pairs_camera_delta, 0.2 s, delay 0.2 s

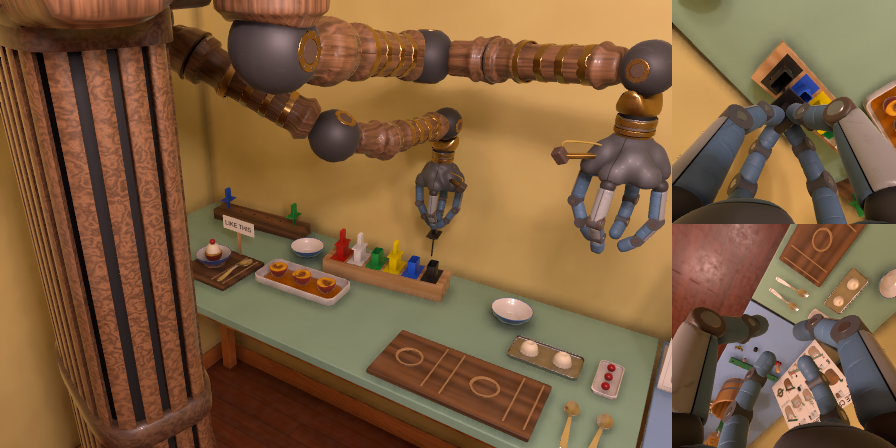R 467 21 960, -1 90 43, 72 -30 63, 55, tips 0 -37 179, 27 0 179, 0 37 179, -27 0 179. L 280 -8 1572, -2 90 43, -43 38 -82, 17, tips 0 17 178, 12 0 179, 0 -19 179, -12 0 178. Base. Camera 898, 1 -90 -43

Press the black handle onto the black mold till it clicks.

R: position x=+0 y=+0 z=+0 rotation rx=-0.1 ry=+0.0 rz=-0.1 grip=-1 index index_x=-1 index_y=+0 index_z=+0 middle middle_x=+0 middle_y=+0 middle_z=+0 ring ring_x=+0 ring_y=+0 ring_z=+0 | L: position x=+6 y=+13 z=+4 rotation rx=+0.0 ry=+0.4 rz=-0.6 grip=-15 thumb thumb_x=+0 thumb_y=-31 thumb_z=-23 index index_x=-46 index_y=+0 index_z=-42 middle middle_x=+1 middle_y=+46 middle_z=-39 ring ring_x=+45 ring_y=+0 ring_z=-41 | base forward=+0 left=+0 turn_left=+0.0
